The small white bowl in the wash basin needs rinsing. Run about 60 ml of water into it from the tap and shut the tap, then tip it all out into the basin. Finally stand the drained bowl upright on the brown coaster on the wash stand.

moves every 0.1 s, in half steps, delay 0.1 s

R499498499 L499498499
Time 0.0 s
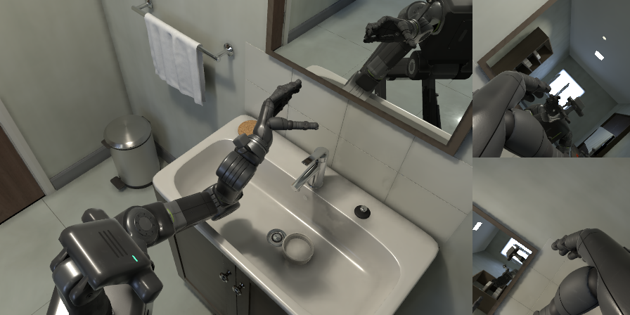C550 R531683295509485598599488489096t515488623i521606624m504606625r487607622l472604602e479761216 L538657421596484522525526407096t515512623i521394624m504394625r487393622l472396602e485744415

R496492499e498492496 L496490499e513506477
R496478499e495474490 L493476499e531508436
R494460497500500497500e489452485 L491458498500500497500e540498403
R494446497e489438485 L493446496e539480392
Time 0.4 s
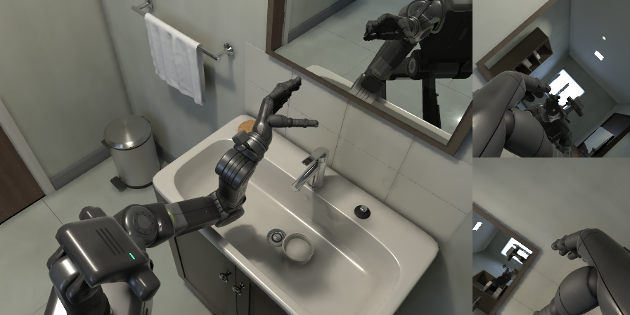C550 R531680295509485598599488490096t515488623i521606624m504606625r487607622l472604602e479759216 L538654422596484522525526407096t515512623i521394624m504394625r487393622l472396602e488745410

R494438497e494432486 L494438497e538460394
R496442499e494436489 L499442499e527454408
R499450499e491442492 L500448500e516454423
R500458500e485448492 L500458500e506458435
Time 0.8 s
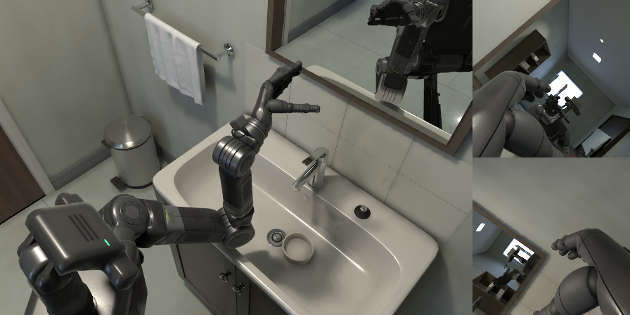C550 R530668295508485599599486490096t515488623i521606624m504606625r487607622l472604602e478746213 L537643421596484522525526407096t515512623i521394624m504394625r487393622l472396602e496738390

R500456500e487448494 L500458500e506454435
R501458499e487448494 L501458499e504452430
R501460499e485450492 L501460499500500500500e505450423
R501472499501500501500e478456491 L501470499e498454422
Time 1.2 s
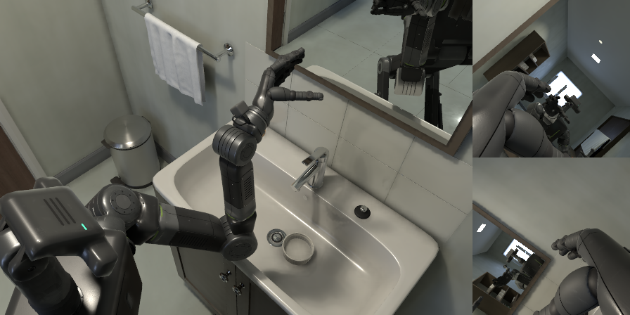C550 R530660295508485599599487490096t515488623i521606624m504606625r487607622l472604602e475735212 L538634421596484522525526407096t515512623i521394624m504394625r487393622l472396602e497728377

Re484472494 Le501468428
L500498500
R499500501
hold
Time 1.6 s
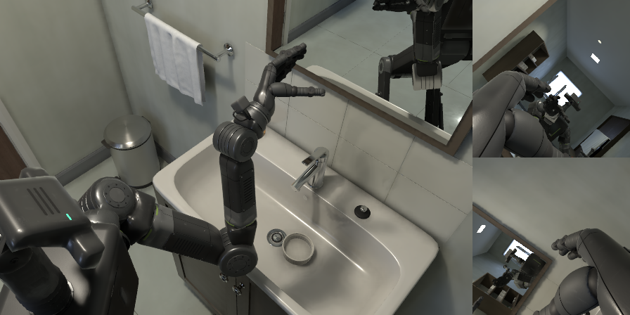C550 R531658294509484598599488489096t515488623i521606624m504606625r487607622l472604602e472730210 L538632421596484522525527407096t515512623i521394624m504394625r487393622l472396602e497722364

hold
L497496500500500500500
L499500499503500503500t500495501i500505501m500505500r500505500l500503502
L503508497506502508500t500490501i500510501m500511500r500511500l500508504
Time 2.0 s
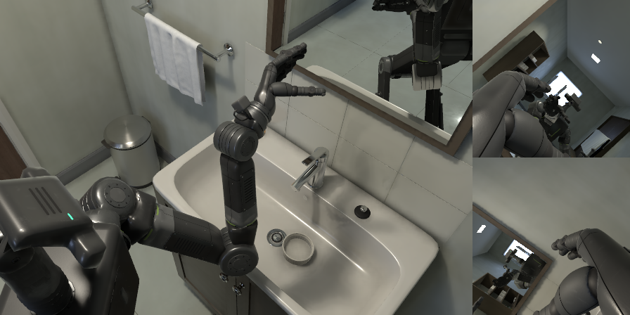C550 R531658295508484598599487489096t515488623i521606624m504606625r487607622l472604602e472730210 L538632421596484522525527407096t515511623i521396625m504395625r487395622l472396603e497722364

L507522495513506515500t500489501i500512501m500512500r500512500l500509504e475528551
L513536495522510523500t500487500i500512500m500512500r500512500l501508504e452546597
L520554493530514533500t500488500i500511500m500512500r500512500l501506503e430554621
L525566490536518541500t500488500i500511500m500512500r500512500l500510502e428546599
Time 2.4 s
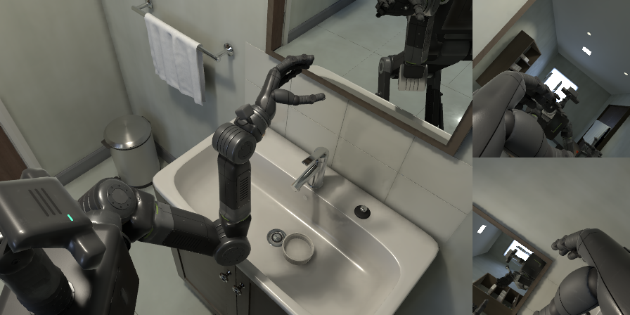C550 R531658294508484598599487490096t515488623i521606624m504606625r487607622l472604602e472730210 L541638420599494516517540410072t515497624i521410626m504409625r488409622l472406607e492727373

L526574486540520545500t500487500i500511500m500512500r500512500l500510502e426538581
L526580483545522546500t500489500i500511500m500512500r500512500l500511500e421532580
L520584484543524545500t500490500i500512500m500512500r500512500l500511500e412526585
L515592487543526545500t500491500i500512500m500512500r500511500l500511500
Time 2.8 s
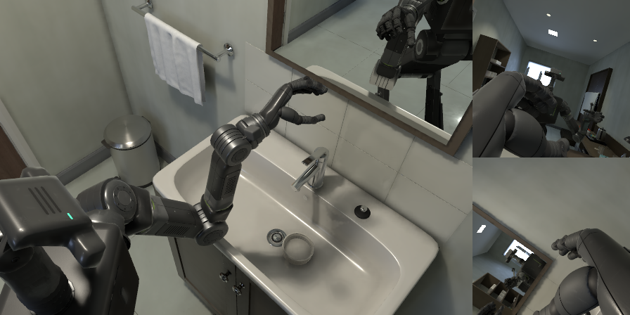C550 R531658295508484598599487490096t515488623i521606624m504606625r487607622l472604602e472730210 L546655417597522505489565424042t515482624i521425626m504425625r488425622l473420609e477736391

L509598487543528542500t500491500i500506500m500505500r500505500l500510500
L505604486543530542500t500497500i500504500m500504500r500504500l500504500
L499608486541532541500t500497500l500503500
L494610486541536541500t500497499i500504499m500503499l500502500
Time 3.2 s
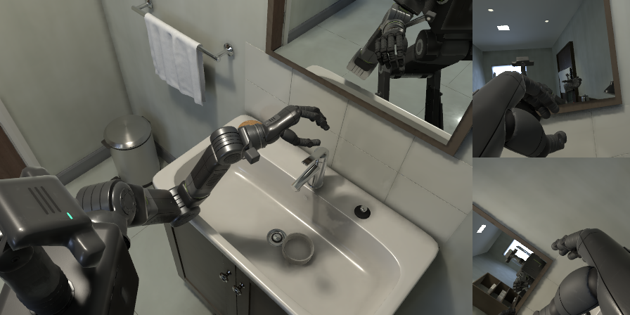C550 R531658295508484598599487490096t515488623i521606624m504606625r487607622l472604602e472730210 L548676414587549498456575451025t515474625i521434626m504434625r488433622l472430609e457739408

L485616487541538538500t500499500i500501500m500501500
L477620490540540536500t500499500
L470622491537542534500m500499500
L466620493535544532500i500499500
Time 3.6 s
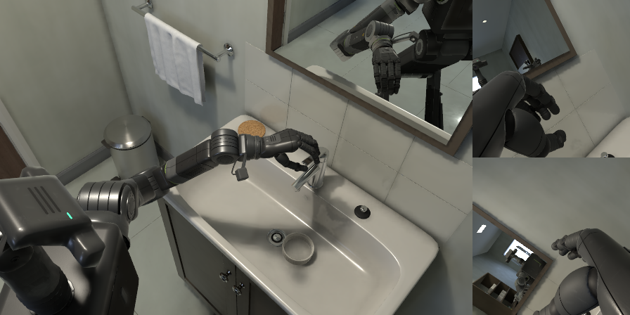C550 R530658295508484598599487490096t515488623i521606624m504606625r487607622l472604602e472730210 L544701412570571494429569487022t515472624i521435626m504435625r488434622l472432609e435733421

L460618496532544530500
L455616499528546528500e434432540
L451614504524546524500e447444528
L447612508522546520500e462462514
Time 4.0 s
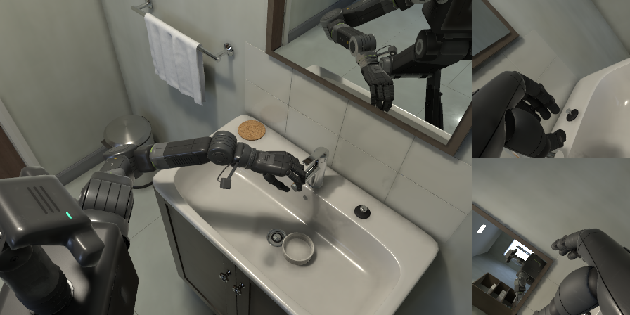C550 R530657295508484598599487490096t515488623i521606624m504606625r487607622l472604602e472729210 L534728411550586492419550529023t515472624i521434626m504434625r488434622l472432609e416717433

L444614514521546519500e473486503
L444610519516546515500
L449608524513544512500
L457602523510540507500
